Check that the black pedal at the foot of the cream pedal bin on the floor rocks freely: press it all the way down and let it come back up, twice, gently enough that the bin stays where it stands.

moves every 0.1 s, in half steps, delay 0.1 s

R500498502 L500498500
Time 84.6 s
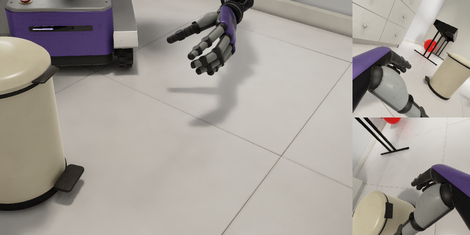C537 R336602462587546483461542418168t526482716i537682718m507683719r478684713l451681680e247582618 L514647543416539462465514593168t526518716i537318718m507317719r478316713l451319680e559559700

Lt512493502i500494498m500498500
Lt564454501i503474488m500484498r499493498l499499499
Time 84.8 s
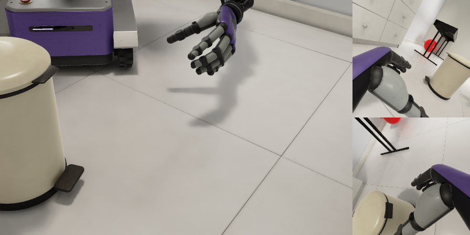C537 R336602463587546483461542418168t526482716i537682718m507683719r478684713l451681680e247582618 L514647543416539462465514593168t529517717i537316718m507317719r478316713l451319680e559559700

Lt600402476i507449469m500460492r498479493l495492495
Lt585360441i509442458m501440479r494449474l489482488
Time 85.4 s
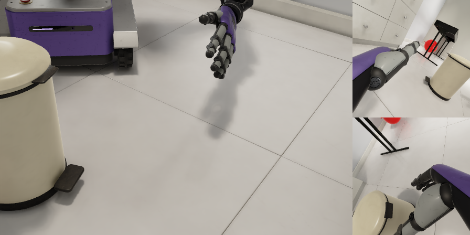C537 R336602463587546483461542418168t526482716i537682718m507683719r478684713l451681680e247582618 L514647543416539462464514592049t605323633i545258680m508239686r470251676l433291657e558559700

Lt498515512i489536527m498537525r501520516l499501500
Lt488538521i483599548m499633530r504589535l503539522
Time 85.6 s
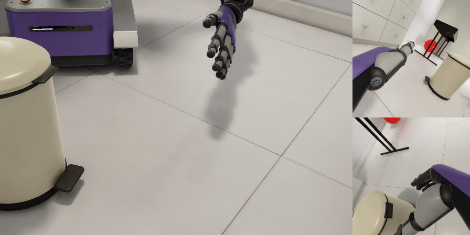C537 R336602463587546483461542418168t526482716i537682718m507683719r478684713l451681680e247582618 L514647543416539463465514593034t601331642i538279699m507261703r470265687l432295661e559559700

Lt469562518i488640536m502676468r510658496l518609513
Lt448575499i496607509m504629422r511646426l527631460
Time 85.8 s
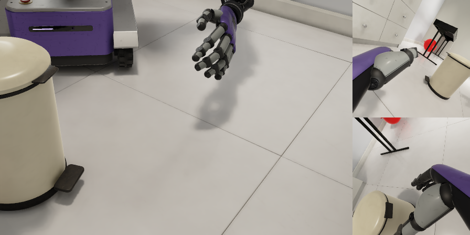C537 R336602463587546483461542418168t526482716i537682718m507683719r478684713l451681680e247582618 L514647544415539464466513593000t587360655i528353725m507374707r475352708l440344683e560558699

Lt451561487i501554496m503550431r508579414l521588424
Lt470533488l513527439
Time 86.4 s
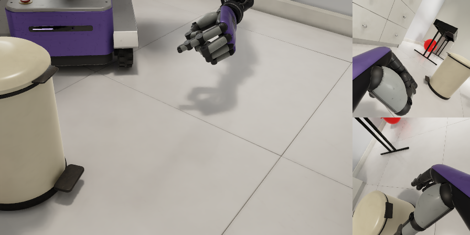C537 R336602463587546483461542418168t526482716i537682718m507683719r478684713l451681680e247582618 L513647542416539462465515593000t537421640i529413719m511424635r482430617l461432605e558559699

L465500444493504486500i501503499m500501496
L457498428491504480500m500499496
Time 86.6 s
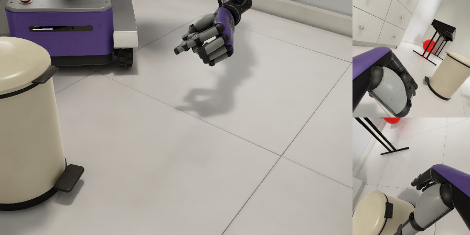C537 R336602463587546483461542418168t526482716i537682718m507683719r478684713l451681680e247582618 L510648536417542462468519593000t537423640i530417718m511424633r483430616l461432605e557562695

R500498500 L448498419487504475500
L444498413487504473500
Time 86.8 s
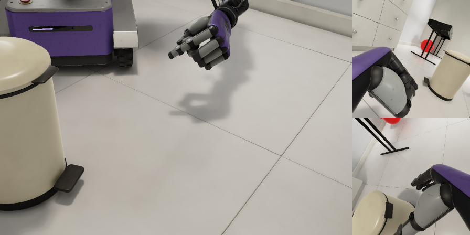C537 R336602463587547483461542418168t526482716i537682718m507683719r478684713l451681680e247582618 L504648528420547462472526592000t537423640i531418717m511424630r483430616l461432605e556566689

L444500411487504473500i499498501
L444498411487504471500e475538429
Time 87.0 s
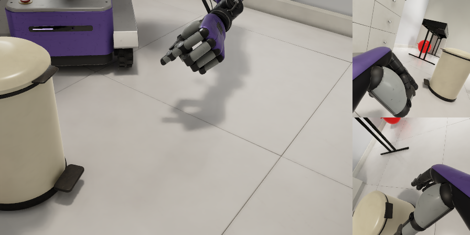C537 R336602462587547483461542418168t526482716i537682718m507683719r478684713l451681680e247582618 L498649518423552462477533592000t536423640i531418717m511423630r483430616l461432605e554570681

R500498502 L442498411487502471500e471538429
L442498411485502473500e474534425
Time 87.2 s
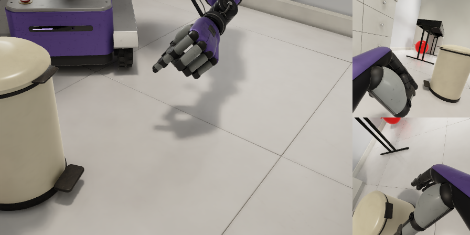C537 R336602462587547483461542418168t526482716i537682718m507683719r478684713l451681680e247582618 L492650508428557461482539590000t536423640i530416718m511423630r483430616l461432605e551574674

L442500411485502471500e474530421
L442498411485502471500e470530418
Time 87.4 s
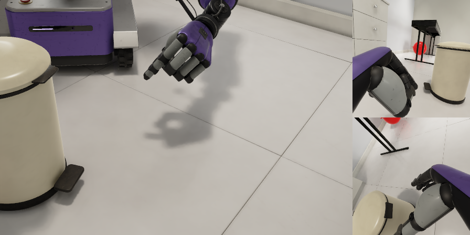C537 R336602463587547483461542418168t526482716i537682718m507683719r478684713l451681680e247582618 L486651498432562459488546588000t536423640i530416718m511423630r483430616l461432605e549577666

L442496411485502473500e466526416
L442500413487502473500e464524414
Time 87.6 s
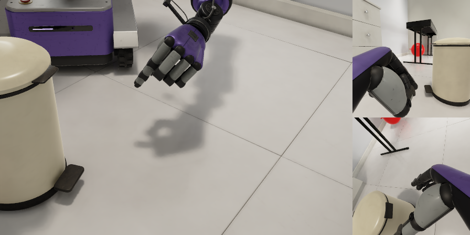C537 R336602463587547483461542418168t526482716i537682718m507683719r478684713l451681680e247582618 L478652485439566457496552585000t536423640i530416718m511423630r483430616l461432605e546580657

L440500411485502473500
L440500413485502471500
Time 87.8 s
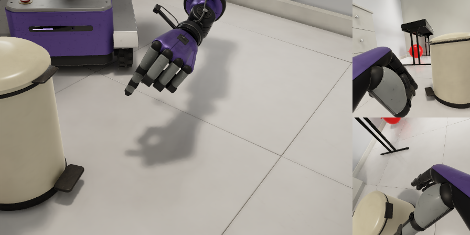C537 R336602463587547483461542418168t526482716i537682718m507683719r478684713l451681680e247582618 L473652478443569455501556583000t536423640i530416718m511423630r483430616l461432605e541582648

L440500413485502473500
L442498411487502473500
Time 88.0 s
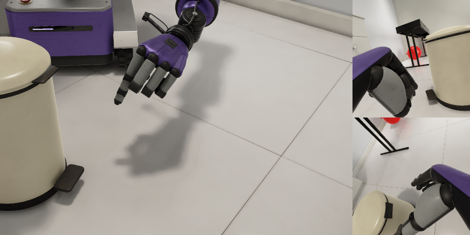C537 R336602463587547482461542418168t526482716i537682718m507683719r478684713l451681680e247582618 L466653465450572452510560579000t536423640i530416718m511423630r483430616l461432605e537584639

L442500417487504473500
L450498423487502475500
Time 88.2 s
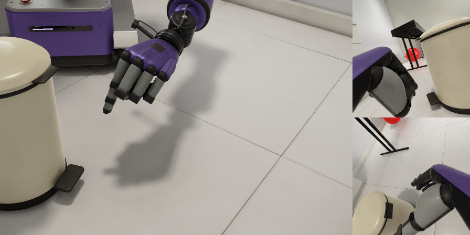C537 R336602463587547483461542418168t526482716i537682718m507683719r478684713l451681680e247582618 L461654458455574450516562577000t536423640i530416718m511423630r483430616l461432605e532585629

L457500438489502479500
L466500452491500486500
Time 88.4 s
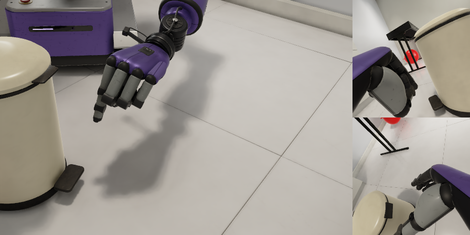C537 R336602463587547483461542418168t526482716i537682718m507683719r478684713l451681680e247582618 L457654450459575448522564574000t536423640i530416718m511423630r483430616l461432605e527585622

L479498471494500492500
L492496490498498496500
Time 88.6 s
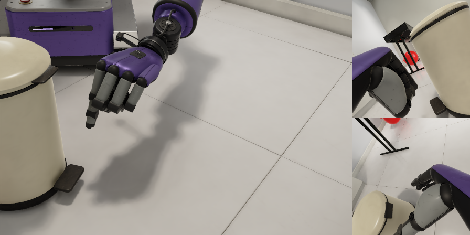C537 R336602463587547483461542418168t526482716i537682718m507683719r478684713l451681680e247582618 L454654447461575447525564572000t536423640i530416718m511423630r483430616l461432605e524585619

hold
hold
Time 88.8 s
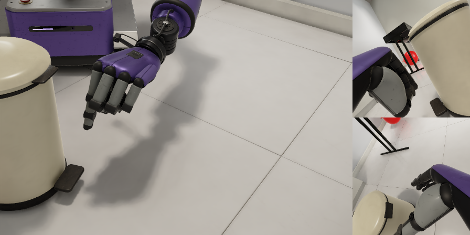C537 R337602463587546483461542418168t526482716i537682718m507683719r478684713l451681680e247582618 L454654446463576446525564573000t536423640i530416718m511423630r483430616l461432605e525585619

hold
R500506502e510510490 L498506504e488508491
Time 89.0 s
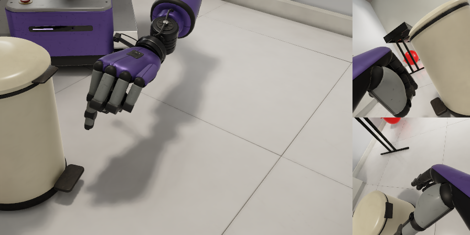C537 R336602463587546483461542418168t526482716i537682718m507683719r478684713l451681680e247582618 L454654446462575446525564573000t536423640i530416718m511423630r483430616l461432605e524585619

R500524504e516528493 L500524506e505516486
R500544506502500500500e520546495 L502546508e515530483
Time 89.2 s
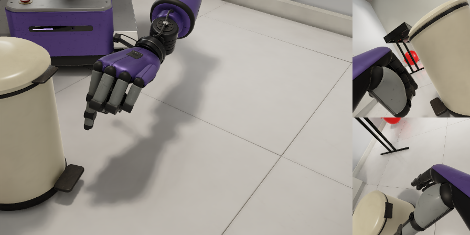C537 R336605463587547483461542418168t526481716i537682718m507683719r478684713l451681680e248584618 L454657447463576446525564573000t536423640i530416718m511423630r483430616l461432605e526586618

R500554504e520554497 L500554504500500500500e511540481
R500548500e518554495 L500548500e505542480
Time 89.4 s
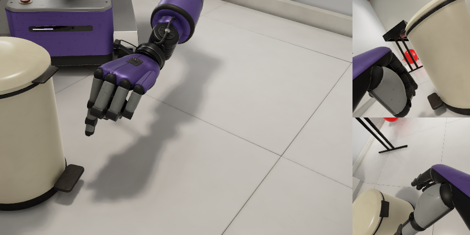C537 R336613463587547483461543419168t526481716i537682718m507683719r478684713l451681680e250590619 L454665448463576446524564573000t536423640i530416718m511423630r483430616l461432605e529590618

R500540498e516550493 L500538498e509536476
R500528498e515548489 L502526496e517532477
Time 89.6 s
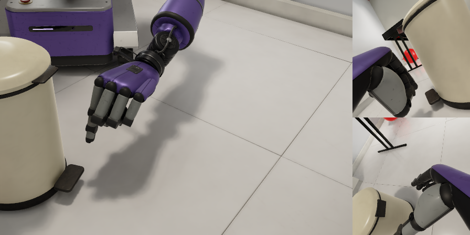C537 R336616463587547483461543419168t526481716i537682718m507683719r478684713l451681680e251595619 L454669448463576446524564573000t536423640i530416718m511423630r483430616l461432605e530595616

R500508496498500500500e513540487 L502504494e521522477
R500494496 L500492494498502500500e513504479
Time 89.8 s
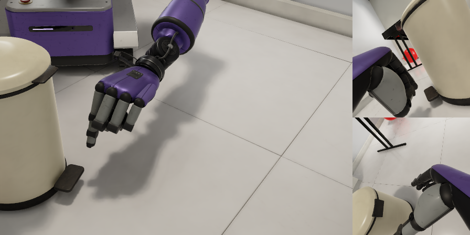C537 R336618463587547483461543419168t526481716i537682718m507683719r478684713l451681680e252599619 L454670447463576446524564573000t536423640i530416718m511423630r483430616l461432605e533598615

R500490498498500500500
hold
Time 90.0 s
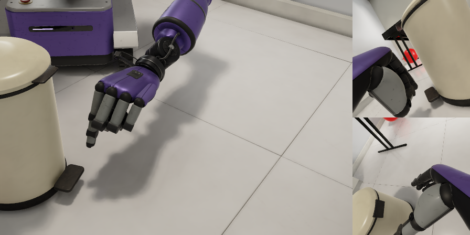C537 R337616462587546482461542418168t526481716i537682718m507683719r478684713l451681680e252599618 L454668446463575445525565572000t536423640i530416718m511423630r483430616l461432605e534597615

hold
L498504502
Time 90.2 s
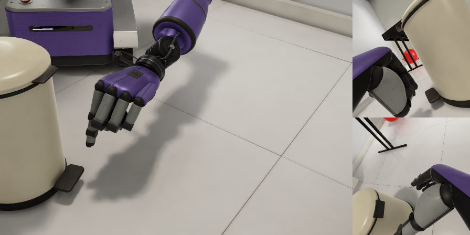C537 R337617462587546483461542418168t526481716i537682718m507683719r478684713l451681680e252599619 L454669446463575446525565572000t536423640i530416718m511423630r483430616l461432605e534597614

L481508487
L461522472
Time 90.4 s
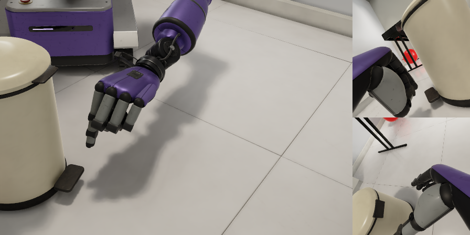C537 R336617462587547483461542418168t526481716i537682718m507683719r478684713l451681680e252599619 L452671444462575446525565572000t536423640i530416718m511423630r483430616l461432605e532597613

L450538466
L456548468
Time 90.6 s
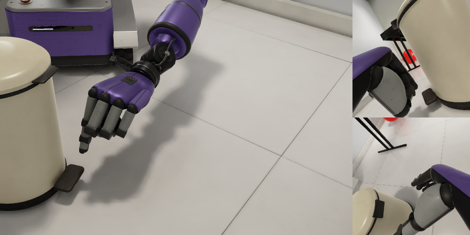C537 R336617462587547483461542418168t526481716i537682718m507683719r478684713l451681680e252599619 L446676440462575446525565572000t536423640i530416718m511423630r483430616l461432605e525599608

L469552478
L482550491
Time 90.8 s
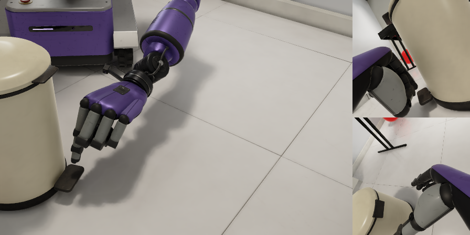C537 R336617462587547483461542418168t526481716i537682718m507683719r478684713l451681680e252599619 L444680438461575446525565572000t536423640i530416718m511423630r483430616l461432605e518600604

L492546500
L496540502
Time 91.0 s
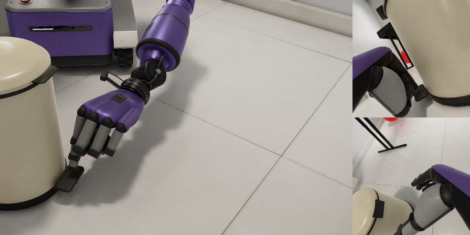C537 R336617462587547483461542418168t526481716i537682718m507683719r478684713l451681680e252599619 L443685438461575446525565572000t536423640i530416718m511423630r483430616l461432605e513601603

L500536502
L500534502i500502499
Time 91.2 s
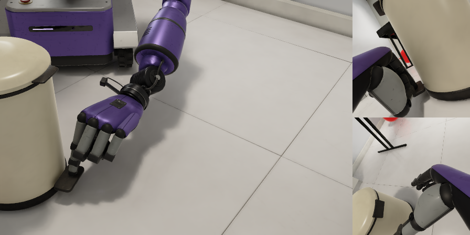C537 R336617462587546483461542418168t526481716i537682718m507683719r478684713l451681680e252599619 L443687437461574445525566571000t536423640i530416718m511423630r483430616l461432605e510601602

L500546504i500502499
L500554504i501503499
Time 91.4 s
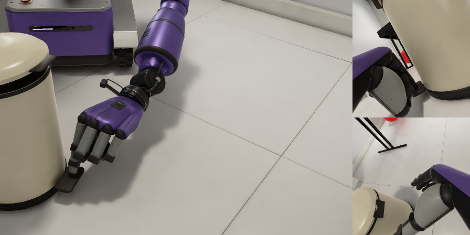C537 R336617463587547483461542418168t526481716i537682718m507683719r478684713l451681680e252599619 L443690437461574445525566571000t536423640i530415718m511423630r483430616l461432605e508601601

L500554504i500502500
L500548502
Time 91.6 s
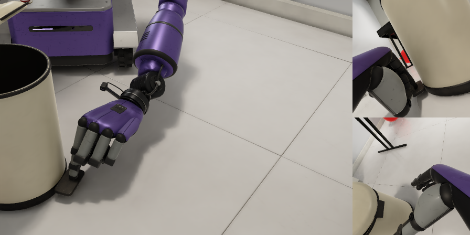C537 R336618463587547483461542418168t526481716i537682718m507683719r478684713l451681680e252599619 L443693438461574445524566571000t536423640i530415718m511423630r483430616l461432605e506601600

L500536502i500503499
Li500502499
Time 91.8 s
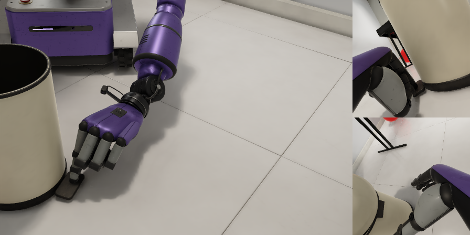C537 R336617463587546483461542418168t526481716i537682718m507683719r478684713l451681680e252599619 L443695438461574445524566571000t536423640i530416718m511423630r483430616l461432605e504601599

hold
hold
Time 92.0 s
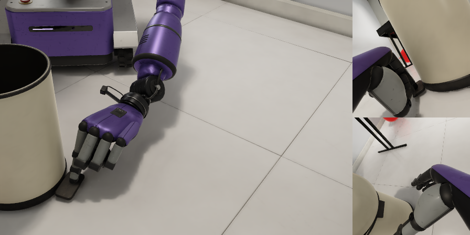C537 R336617463587546483461542418168t526481716i537682718m507683719r478684713l451681680e252599619 L443694437461574445524566571000t536423640i530417718m511423630r483430616l461432605e504601599

hold
Li500499500
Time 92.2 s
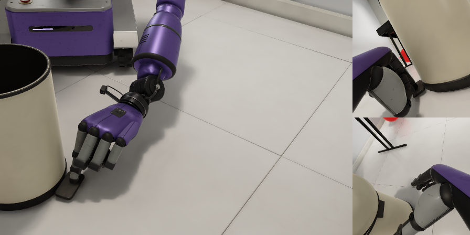C537 R336617463587546483461542418168t526481716i537682718m507683719r478684713l451681680e252599619 L443694437462574445524566572000t536423640i530417718m511423630r483430616l461432605e504601599

L502516502
L502498502i500498501
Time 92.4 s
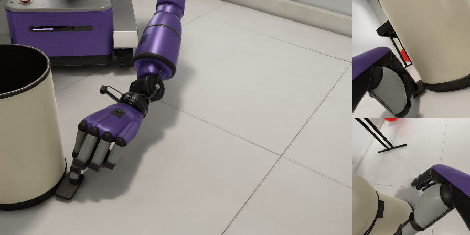C537 R336617463587547483461542418168t526481716i537682718m507683719r478684713l451681680e252599619 L443694438462574445524565572000t536423640i530417718m511423630r483430616l461432605e505601600

L502480502
L502460500
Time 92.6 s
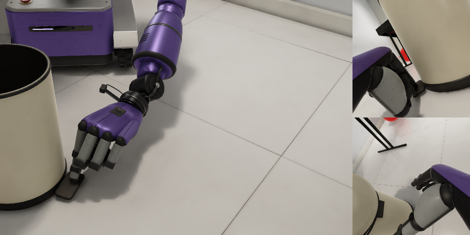C537 R336618462587547483461542418168t526481716i537682718m507683719r478684713l451681680e252600619 L443693438463575446525564573000t536423640i530416718m511423630r483430616l461432605e507602601

L500446498i499499500
L498452502
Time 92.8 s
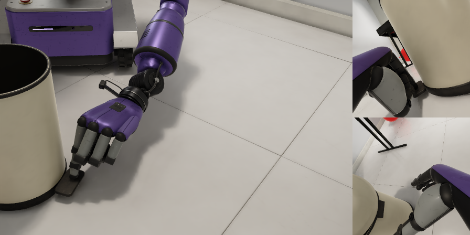C537 R336617462587546483461542418168t526481716i537682718m507683719r478684713l451681680e252600619 L443686437463576446525564573000t536423640i530418717m511423630r483430616l461432605e511601603

L500470504
Li500498501
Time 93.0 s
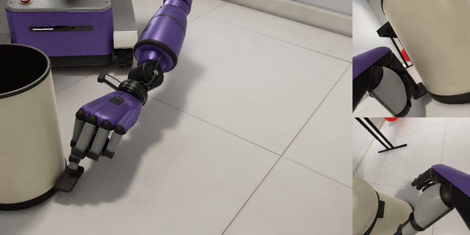C537 R336617462587546483461542418168t526481716i537682718m507683719r478684713l451681680e252599619 L443683438463576446525564573000t536423640i530419717m511423630r483430616l461432605e514601604

L500496500
hold
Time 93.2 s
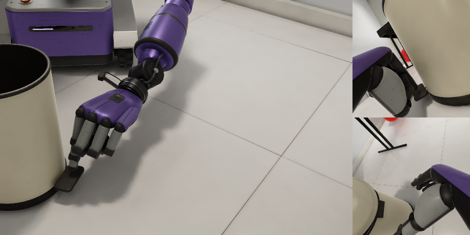C537 R336617462587546483461542418168t526481716i537682718m507683719r478684713l451681680e252599619 L443684438463576446525564573000t536423640i530417718m511423630r483430616l461432605e514601604

hold
hold
